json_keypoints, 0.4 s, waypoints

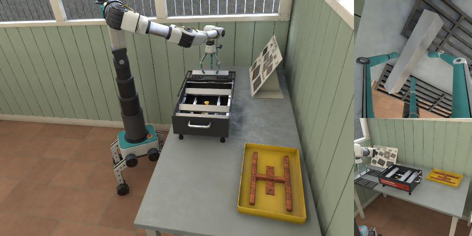R 629 -12 43, 0 0 -100, -49 -87 0, 92, tips 0 -53 199, 45 26 200, -45 26 199. Base. Camera -66 -1710 908, 19 80 -57, 95 -29 -9
{"arm": {"points": [629.1, -11.6, 163.3, 656.5, 37.1, 43.2, 601.9, -60.4, 43.3], "thumb": [0.0, -52.6, 199.3], "index": [45.3, 26.1, 199.6], "middle": [-45.0, 26.0, 199.0]}, "base": [0.0, 0.0, 0.000]}

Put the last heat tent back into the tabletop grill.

{"arm": {"points": [627.6, -10.7, 137.5, 655.2, 38.1, 17.6, 600.6, -59.3, 17.4], "thumb": [0.0, -52.4, 199.3], "index": [45.2, 26.1, 199.7], "middle": [-45.1, 26.0, 199.1]}, "base": [0.0, 0.2, 0.000]}
